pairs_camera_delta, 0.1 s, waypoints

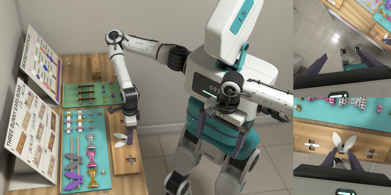R -82 189 1642, -4 76 65, -16 -64 75, 49. L 239 158 1186, -4 76 65, -77 -43 47, 128. Base. Camera 1235, 4 -76 -65

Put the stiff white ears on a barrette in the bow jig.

R: position x=-1 y=-9 z=-9 rotation rx=+0.0 ry=+0.4 rz=+0.3 grip=+1 | L: position x=+0 y=+0 z=+0 | base forward=+0 left=+0 turn_left=+0.0
